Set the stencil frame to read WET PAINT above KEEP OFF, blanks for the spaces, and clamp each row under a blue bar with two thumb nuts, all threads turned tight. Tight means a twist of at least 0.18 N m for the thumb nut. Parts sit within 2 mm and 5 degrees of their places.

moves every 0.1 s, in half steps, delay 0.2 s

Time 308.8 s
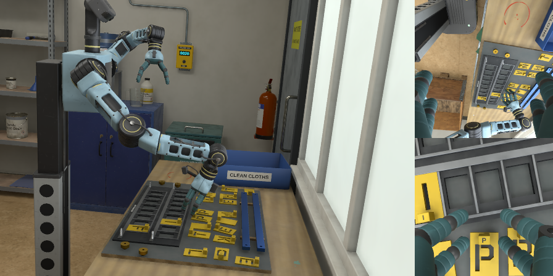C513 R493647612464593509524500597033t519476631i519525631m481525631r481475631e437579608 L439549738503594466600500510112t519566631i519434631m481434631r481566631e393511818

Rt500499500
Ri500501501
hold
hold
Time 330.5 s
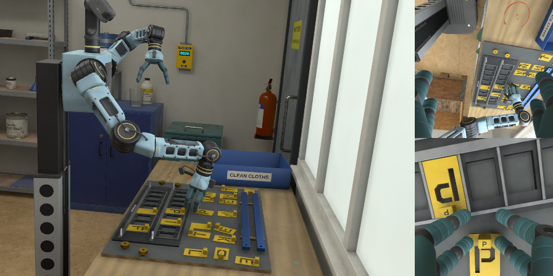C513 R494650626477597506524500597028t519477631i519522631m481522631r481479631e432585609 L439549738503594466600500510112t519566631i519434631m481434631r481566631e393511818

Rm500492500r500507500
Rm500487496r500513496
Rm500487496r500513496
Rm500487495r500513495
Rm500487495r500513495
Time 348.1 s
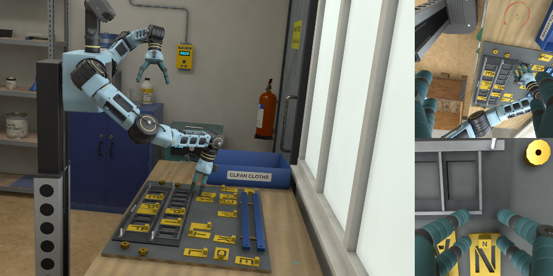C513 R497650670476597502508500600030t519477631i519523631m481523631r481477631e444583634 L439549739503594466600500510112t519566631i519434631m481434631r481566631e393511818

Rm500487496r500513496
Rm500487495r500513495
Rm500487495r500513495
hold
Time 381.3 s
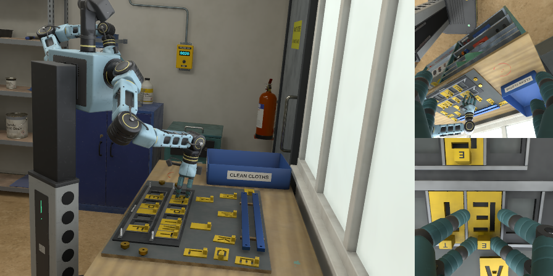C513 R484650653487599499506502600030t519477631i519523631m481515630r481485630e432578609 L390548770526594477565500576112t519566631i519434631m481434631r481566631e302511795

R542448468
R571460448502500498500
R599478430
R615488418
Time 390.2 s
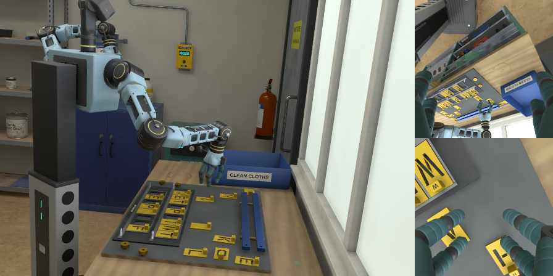C513 R513641672487599510562500579042t519471631i519529631m481528631r481472631e455585625 L390548770526594478565500576112t519566631i519434631m481434631r481566631e302511795

R645500536506594501500
R641504535506590499500
R617518528506576499500
R587530522503558497500
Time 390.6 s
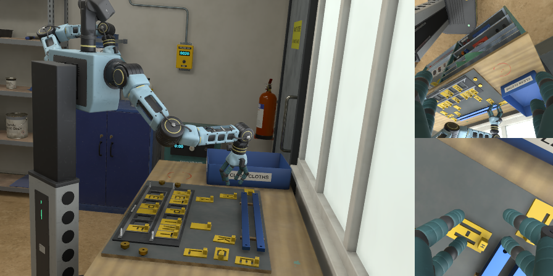C513 R537641678491598520593501537042t519471631i519529631m481529631r481471631e470584641 L390548770526594478565500576112t519566631i519434631m481434631r481566631e301511795

R550528514502534498500
hold
R506506501499506496500
hold
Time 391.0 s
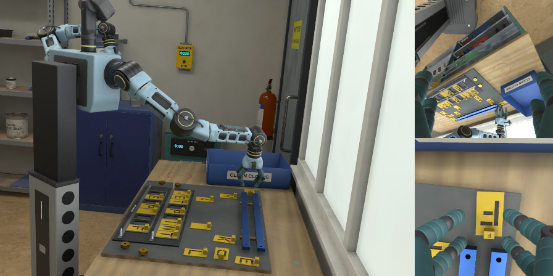C513 R553644683498597524600502502042t519471631i519529631m481529631r481471631e480578655 L390549770526594478565500576112t519566631i519434631m481434631r481566631e301511795

hold
hold
R498512498t500505500i500495500m500496500r500505500
R496522499500500498500
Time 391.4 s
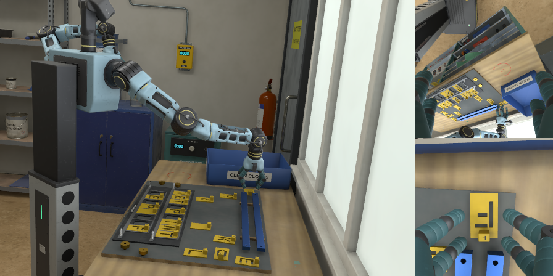C513 R554645683500597524600500499042t519471631i519529631m481529631r481471631e480578656 L390548770526594477565500576112t519566631i519434631m481434631r481566631e301511795

R496528499t500505500i500495500m500495500
R496526499t500502500m500498500
Rt500506498i500490497m500491498r500509498
Rt500502500i500496499m500497500r500503500
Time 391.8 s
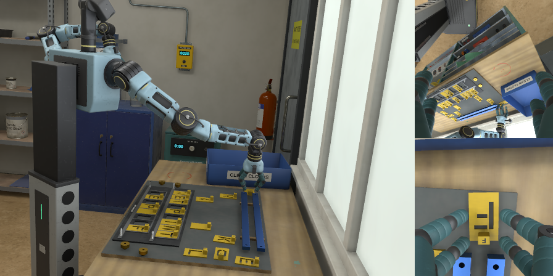C513 R554648683500597524600500499033t519476631i519525631m481526631r481475631e480578657 L390549770526594477565500576112t519566631i519434631m481434631r481566631e301511795

Rt500499500i500501500m500500501r500500501
Rr500497501
hold
hold
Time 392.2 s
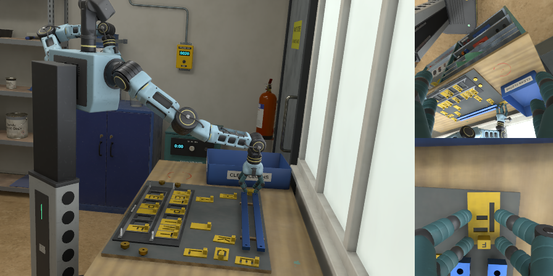C513 R554650683501597524600500499025t519479631i519520630m481522631r481479631e480578658 L390548770526594477565500576112t519566631i519434631m481434631r481566631e301511795

Rm500493500r500508500
Rm500487496r500513496
Rm500487496r500513496
Rm500487495r500513495
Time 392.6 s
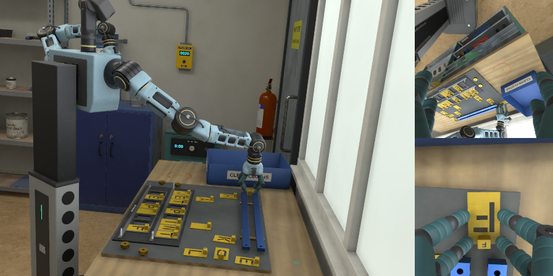C513 R554650683501597524600499499030t519477631i519523631m481520631r481481631e480578658 L390548770526594477565500576112t519566631i519434631m481434631r481566631e301511795

Rm500487495r500513495
hold
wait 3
R480464500500494500500
R457432501500484500500
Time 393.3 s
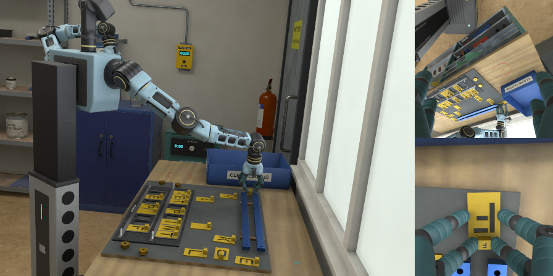C513 R554650683501597524600499499030t519477631i519523631m481514629r481487629e480578658 L390548770526594477565500576112t519566631i519434631m481434631r481566631e301511795

R418416501500468500500
R385420500500454500500
R361442501500446500500
R351464503500440502500
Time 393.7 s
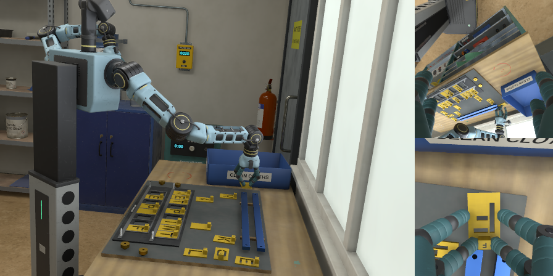C513 R547641683499597524600499509030t519477631i519523631m481514629r481487629e475582650 L390549770526594477565501576112t519566631i519434631m481434631r481566631e301511795

R349482504501440504500
R355492502501440504500
R378496502501450504500
R408498501501462504500
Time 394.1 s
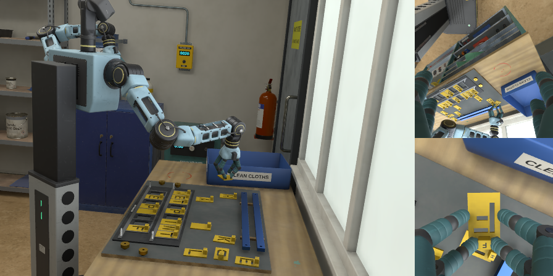C513 R524635683492597522592498540030t519477631i519523631m481514629r481487629e463587636 L390548770526594477565500576112t519566631i519434631m481434631r481566631e302511795

R443500500
R471500500500488502500
hold
hold
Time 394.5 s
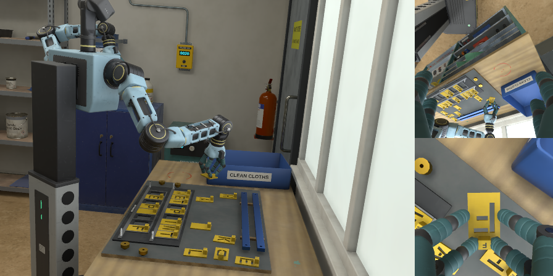C513 R510635683487597520582499557030t519477631i519523631m481514629r481487629e455589629 L390548770526594477565500576112t519566631i519434631m481434631r481566631e302511795

hold
hold
B498499501
B493496502
B486492505
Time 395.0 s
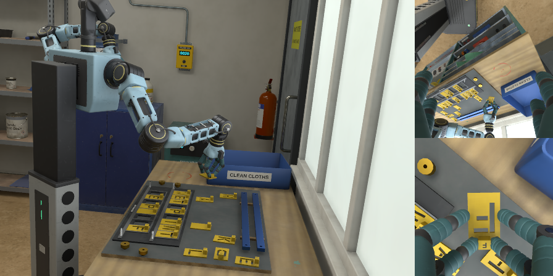C513 R510635683487597520581499558030t519477631i519523631m481514629r481487629e454589629 L390549770526594477565500576112t519566631i519434631m481434631r481566631e302511795

B478488508
B470483511
B463479513
B457476515
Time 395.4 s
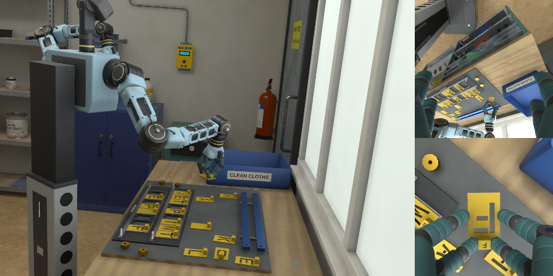C513 R508635680486597519580500559030t519477631i519523631m481514629r481487629e454589623 L388549765526594477564501577112t519566631i519434631m481434631r481566631e299511788

B452473516
B447470518
B444468520
B441466521
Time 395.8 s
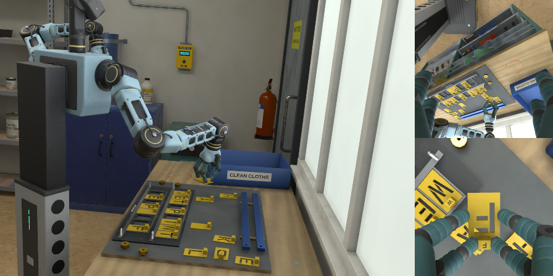C513 R505635665486597519578499563030t519477631i519523631m481514629r481487629e453589607 L380548745527594479561500579112t519566631i519434631m481434631r481566631e291511765

B439465521
B438464522
B439465522
B440466521
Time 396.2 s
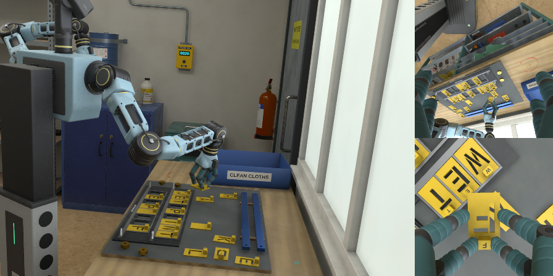C513 R501635645484597518574499567030t519477631i519523631m481514629r481487629e453589584 L372549717528594481556500583112t519566631i519434631m481434631r481566631e281511731

B442467520
B445468519
B450471518
B455474516
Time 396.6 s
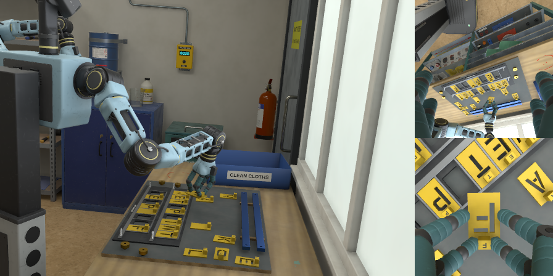C513 R499635624483597517569499572030t519477631i519523631m481514629r481487629e454589560 L365548687530594483550500586112t519566631i519434631m481434631r481566631e274511697

B460477514
B466481512
B473485510
B480489507
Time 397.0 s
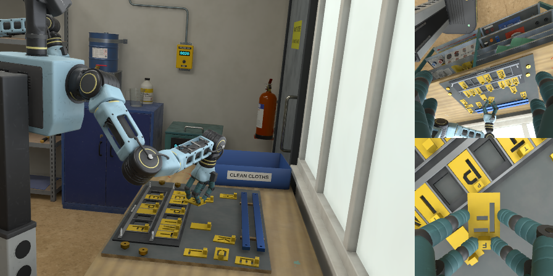C513 R498635607482597517566499575030t519477631i519523631m481514629r481487629e457589542 L362548664530594484546500589112t519566631i519434631m481434631r481566631e270511669

B488493504
hold
hold
hold
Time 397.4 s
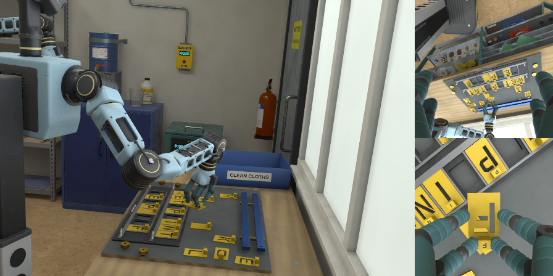C513 R498635600482597516564499577030t519477631i519523631m481514629r481487629e458589534 L360548653531594485544500590112t519566631i519434631m481434631r481566631e268511657

hold
hold
hold
hold
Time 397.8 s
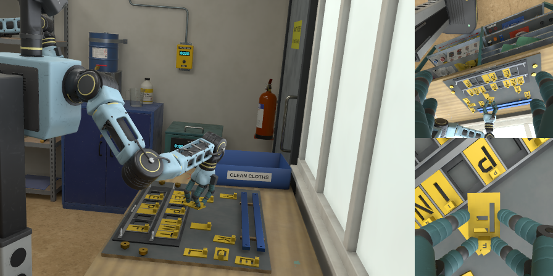C513 R498635601482597516564499577030t519477631i519523631m481514629r481487629e458589534 L360549655531594484544501590112t519566631i519434631m481434631r481566631e268511657

hold
hold
R481498496500492500500
R457498489500484500500
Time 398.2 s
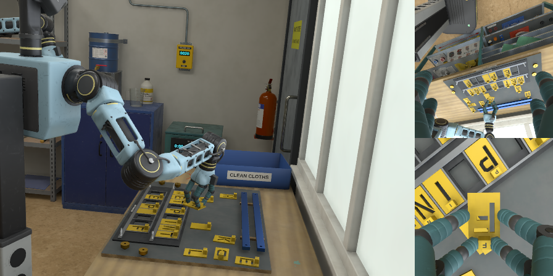C513 R498635600482597516564499577030t519477631i519523631m481514629r481487629e458589534 L360548654531594485544500590112t519566631i519434631m481434631r481566631e268511657

R422498480500470500500
R392498474500456500500
R369500469500446500500
R358502469500442502500
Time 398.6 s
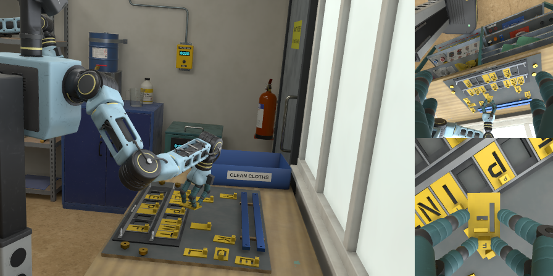C513 R493635599481597514558499581030t519477631i519523631m481514629r481487629e456589531 L360549654531594485544500590112t519566631i519434631m481434631r481566631e268511657

R356512468498442502500
R360526469498444502500
R383550472498452502500
R411564478500464502500
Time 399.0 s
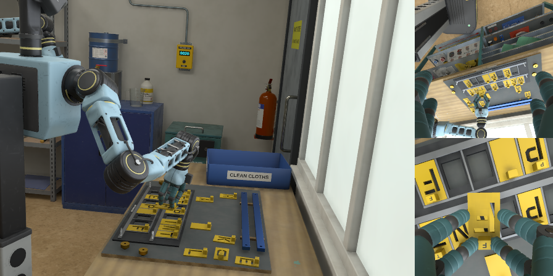C513 R471636594478597508531499595030t519477631i519523631m481514629r481487629e448587522 L360548654531594485544500590112t519566631i519434631m481434631r481566631e268511657

R446554485500478502500
R472532492500488502500
hold
hold
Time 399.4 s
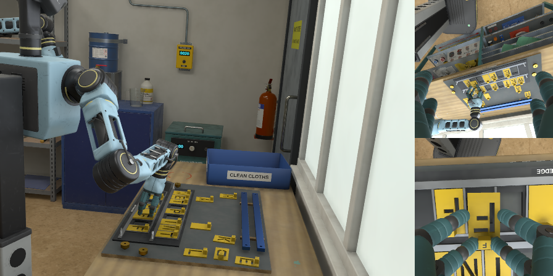C513 R456644590477597503509500600030t519477631i519523631m481514629r481487629e443585517 L360548654531594485544500590112t519566631i519434631m481434631r481566631e268511657

hold
hold
R502504498501502504500
R503508497501502506500
R502512498
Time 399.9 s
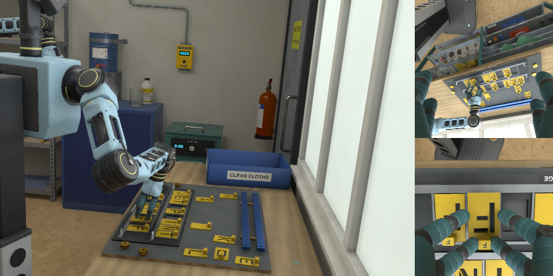C513 R454646590476597502507500600030t519477631i519523631m481514629r481487629e443585517 L360549654531594485544500590112t519566631i519434631m481434631r481566631e268511657

R502514498
R500514498
R500512498
R498508498
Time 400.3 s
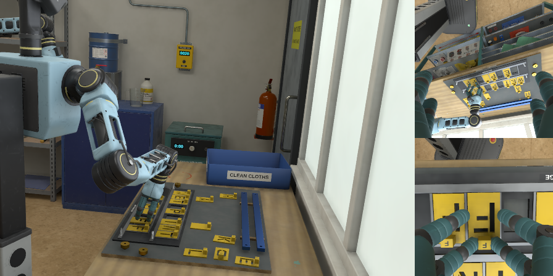C513 R454648590474596503508500600030t519477631i519523631m481514629r481487629e443586517 L360548654531594485544500590112t519566631i519434631m481434631r481566631e268511657

hold
hold
hold
Rm500494498r500506498
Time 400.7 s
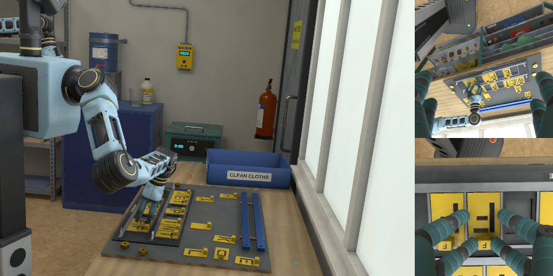C513 R454649590474596503508500600030t519477631i519523631m481514630r481486629e443586517 L360549654531594485544500590112t519566631i519434631m481434631r481566631e268511657

R500498498m500499500r500499500
Rt500498500i500502500m500502500r500498500
R500492498t500495500i500505500m500504500r500496500
R505472495500504500500t500494500i500506500m500512500r500488500
R514450487500510498500t500497500i500504500m500512501r500488501
R540448469499530496500t500499500
R568458446499552494500m500505501r500495501
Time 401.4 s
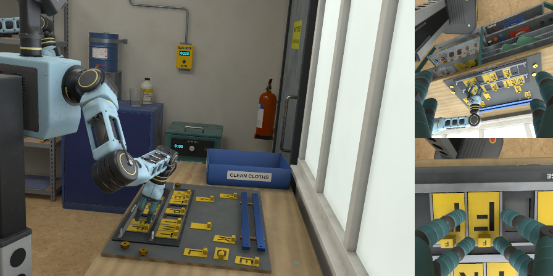C513 R455647590474596503509499600040t519472631i519527631m481522630r481479630e443586517 L360549655531594485544500590112t519566631i519434631m481434631r481566631e268511657

R595476426497570495500
R611488415496582493500
R620496409494588491500
R621498406494590491500r500499500
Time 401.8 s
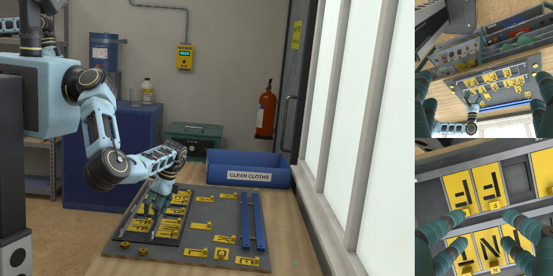C513 R466641582478597509536500593041t519471631i519528631m481528631r481472631e439583513 L360549654531594485544500590112t519566631i519434631m481434631r481566631e268511657

R623500406492592491500
R623500408492592493500
R623500408490592494500
R621500408490592494500
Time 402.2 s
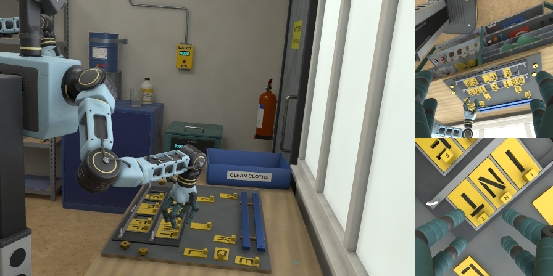C513 R486640568487598515576500565041t519471631i519528631m481528631r481471631e433584512 L360548654531594485544500590112t519566631i519434631m481434631r481566631e268511657

R622502410489590496500
R618506413489588496500
R599522428491574498500
R574536445493556497500
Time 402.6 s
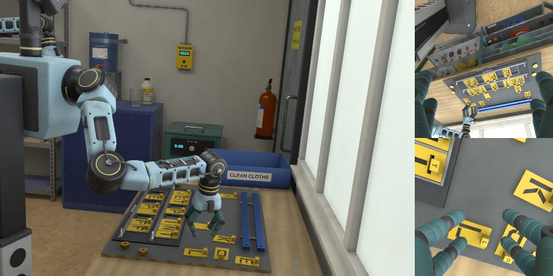C513 R506641553496599514598501520041t519471631i519528631m481528631r481471631e437586515 L360548654531594485544500590112t519566631i519434631m481434631r481566631e268511657

R544534466495534497500
hold
hold
hold
